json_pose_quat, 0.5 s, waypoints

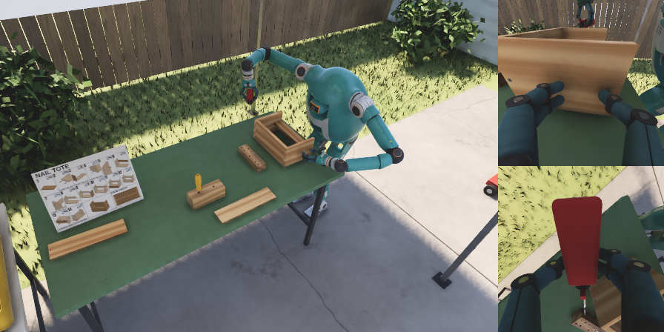R 389 -385 156, -10 9 -99, -79 60 13, 35, tips 0 -26 145, 12 26 146, -12 26 146. L 349 176 74, 10 -96 -25, -99 -10 -4, 50, tips 0 34 145, 12 -33 146, -12 -33 146. Base. Camera 1548 1187 1359, -44 -58 -68, -82 56 5
{"right": {"position": [0.389, -0.385, 0.156], "rotation": [0.025, 0.441, -0.895, -0.063], "gripper": 0.035, "thumb": [0.000, -0.026, 0.145], "index": [0.012, 0.026, 0.146], "middle": [-0.012, 0.026, 0.146]}, "left": {"position": [0.349, 0.176, 0.074], "rotation": [0.400, 0.578, -0.540, 0.463], "gripper": 0.050, "thumb": [0.000, 0.034, 0.145], "index": [0.012, -0.033, 0.146], "middle": [-0.012, -0.033, 0.146]}, "base": [0.000, 0.000, 0.000]}

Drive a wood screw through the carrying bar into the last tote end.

{"right": {"position": [0.311, -0.409, 0.135], "rotation": [0.050, 0.658, -0.725, -0.197], "gripper": 0.020, "thumb": [0.000, 0.013, 0.124], "index": [0.012, -0.007, 0.131], "middle": [-0.012, -0.007, 0.132]}, "left": {"gripper": 0.051, "thumb": [0.000, 0.035, 0.145], "index": [0.012, -0.034, 0.146]}}
